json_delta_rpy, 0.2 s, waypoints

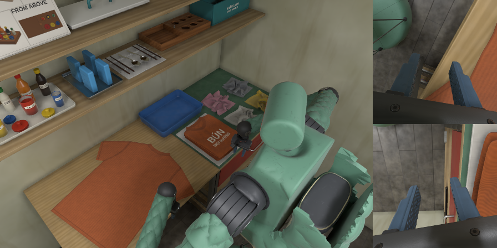R 383 -340 143, 0 0 -100, 98 20 0, 41. L 400 229 145, 0 0 -100, 98 21 0, 41. Base. Camera -119 642 1440, 49 -51 -71, -72 -70 0

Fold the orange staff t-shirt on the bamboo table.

{"right": {"position": {"x": 1.4, "y": 3.2, "z": 0.6}, "rotation": {"roll": -0.2, "pitch": 0.1, "yaw": 0.0}}, "left": {"position": {"x": 1.3, "y": 3.1, "z": -1.3}, "rotation": {"roll": -0.2, "pitch": 0.1, "yaw": 0.0}}, "base": {"forward": 10.3, "left": 32.1, "turn_left": 0.0}}
